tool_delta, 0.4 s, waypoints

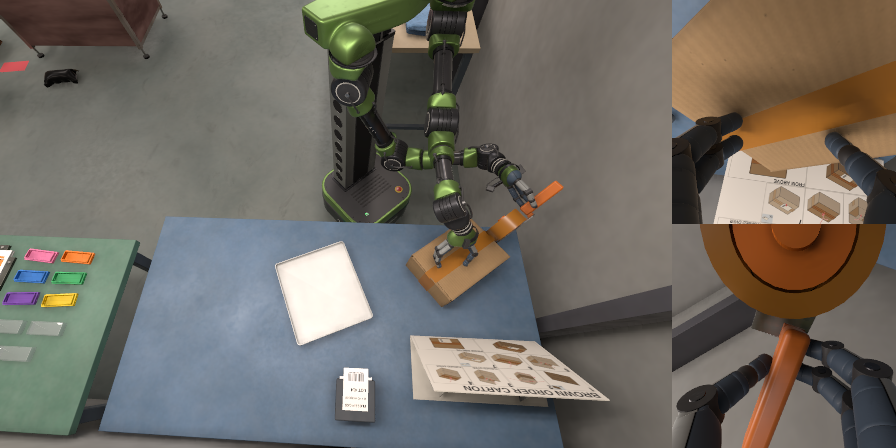R 621 900 480, 48 17 -86, 28 90 33, 19, tips 0 -18 144, 12 23 147, -12 13 145. L 367 996 316, -6 90 -43, 100 5 -2, 75, tips 0 47 146, 12 -46 147, -12 -45 147. Base. Camera 1910, -2 91 42, 100 3 0

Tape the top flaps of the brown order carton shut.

R515479501498499510485t500520491i500474491m500490496 L505500509501501500499t500499501i500502500m500500499 B500500500
